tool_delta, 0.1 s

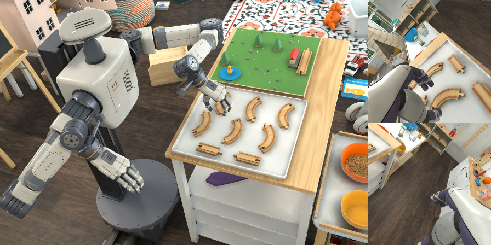R -315 996 723, 0 100 0, 93 0 -38, 96, tips 15 -12 123, 21 106 124, 4 106 125, -13 107 122, -28 104 102. L -10 1101 1095, 5 100 7, -91 2 42, 45, tips 16 -18 124, 23 -79 126, 6 -79 125, -10 -41 65, -21 -39 58. Base. Camera 2069, -9 72 68, 99 13 0

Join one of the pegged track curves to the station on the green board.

R500500500500500500500 L487540553500497501507t500506500i500497500m501498500r500500501l500501501 B500500500
